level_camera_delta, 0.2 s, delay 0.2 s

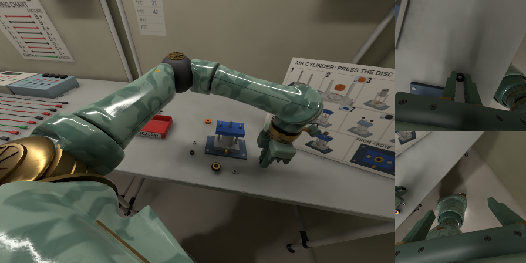R 398 131 22, 0 100 0, 75 0 -67, 110. L 217 366 242, -1 100 0, -17 0 -99, 16. Base. Head 42 44. Camera 394, 0 69 72, 100 0 0

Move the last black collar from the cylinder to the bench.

R500500500 L500515500500500500484 B500500500
